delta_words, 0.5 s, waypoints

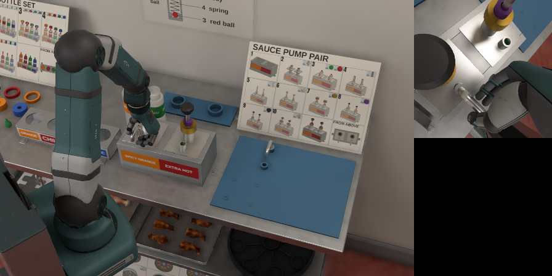R -253 1190 1191, -58 80 16, 77 60 -23, 23, tips 15 28 124, 21 66 125, 4 65 125. Base. Camera 1350, -2 71 70, 100 3 0

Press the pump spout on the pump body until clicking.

R left 3 away 1 tipnear 1 ccw 1 close 1t500500500i500500500m500500500 B500500501
